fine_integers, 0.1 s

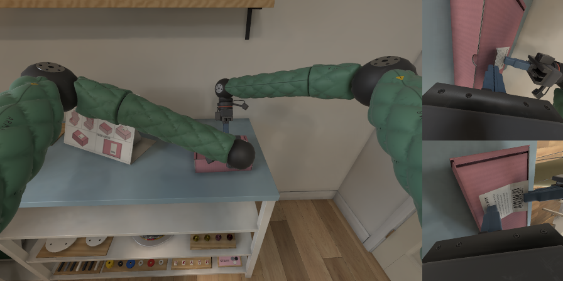R 830 -92 90, -47 -1 -88, -88 -3 47, 0. L 734 -96 97, 82 2 -57, 57 2 82, 0. Base. Head -2 35. Camera 154 -4 561, 81 -3 -58, -3 -100 0
82967,-9234,9050,19812,-19128,-4791,0,73403,-9591,9698,16216,16666,8688,10,0,0,0,-333,6114

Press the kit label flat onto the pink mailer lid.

82948,-9231,8698,19812,-19129,-4818,0,73323,-9588,9661,16233,16693,8676,1609,-4,-4,-1,-335,6114
